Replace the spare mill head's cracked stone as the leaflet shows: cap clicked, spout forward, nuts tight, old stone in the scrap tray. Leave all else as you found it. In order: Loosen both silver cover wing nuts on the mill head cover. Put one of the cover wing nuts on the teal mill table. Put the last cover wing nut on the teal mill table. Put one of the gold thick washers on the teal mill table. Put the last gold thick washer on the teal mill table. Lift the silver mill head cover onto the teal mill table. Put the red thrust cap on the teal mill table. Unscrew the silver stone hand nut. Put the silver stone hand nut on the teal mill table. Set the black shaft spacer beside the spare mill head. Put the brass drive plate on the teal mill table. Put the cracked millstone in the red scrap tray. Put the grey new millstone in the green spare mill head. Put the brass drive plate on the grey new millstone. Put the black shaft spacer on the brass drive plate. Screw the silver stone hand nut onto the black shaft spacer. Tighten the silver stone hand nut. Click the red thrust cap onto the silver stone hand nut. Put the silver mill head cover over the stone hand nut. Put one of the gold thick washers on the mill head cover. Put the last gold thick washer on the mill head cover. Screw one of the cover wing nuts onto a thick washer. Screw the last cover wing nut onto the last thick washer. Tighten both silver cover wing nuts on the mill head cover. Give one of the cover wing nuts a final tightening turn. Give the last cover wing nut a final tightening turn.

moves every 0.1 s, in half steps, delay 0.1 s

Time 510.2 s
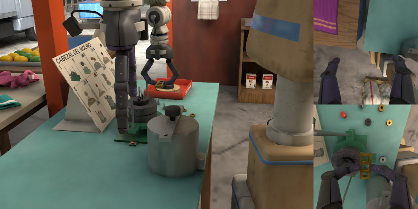C521 R493590529500600500598500478021t500480629i500518630e521494566 L485551375500600500503500600127t500575646i500426647e526473343

R438480486
R463510491
R485528497
R497526500
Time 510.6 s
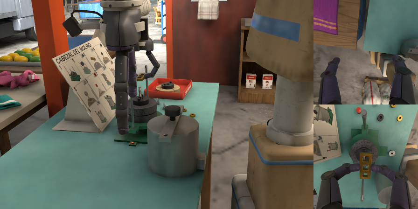C521 R481587526501600500598499478021t500480629i500518630e517495559 L485551375500600500503500600127t500575646i500426647e526473343

R500514500
R500504500
hold
R503498500
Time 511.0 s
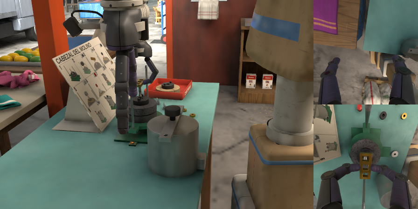C521 R481591526500600500598500478021t500480629i500518630e516496558 L485551375500600500503500600127t500575646i500426647e526473343

hold
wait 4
R504496502
hold
hold
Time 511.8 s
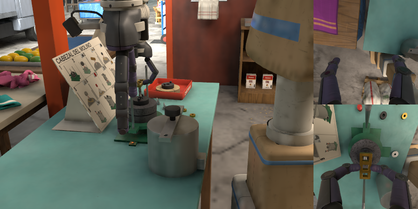C521 R481591526500600500598500478021t500480629i500518630e516496558 L485551375500600500503500600127t500575646i500426647e526473343

R503498500
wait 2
R503502500
R501506502
R501512502
R504514502
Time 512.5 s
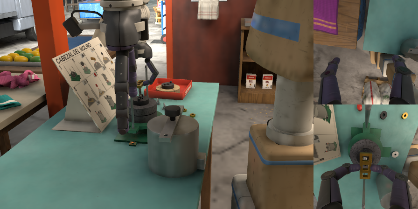C521 R481592526500600500598500478021t500480629i500518630e516497558 L485551375500600500503500600127t500575646i500426647e526473343

R504508502
hold
hold
hold
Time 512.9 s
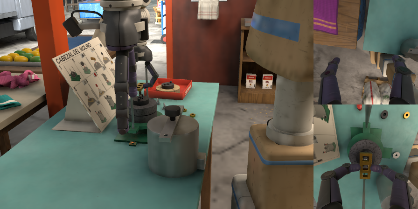C521 R481594526500600500598500478021t500480629i500518630e516498558 L485551375500600500503500600127t500575646i500426647e526473343

R503518500
R503536500
R503544500
R503536500
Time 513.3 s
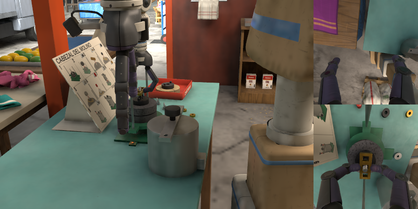C521 R481600526500600500598500478021t500480629i500518630e515502557 L485551375500600500503500600127t500575646i500426647e526473343

R503520500
R503504500
R503498500
hold
Rt500506498i500491497
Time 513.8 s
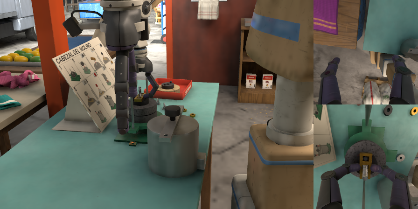C521 R481603526500600500598500478021t500480629i500518630e515504556 L485551375500600500503500600127t500575646i500426647e526473343

Rt500502499i500497499
R503496500t500499500i500501500
R503494500t500497500i500503500
Rt500495500i500505499
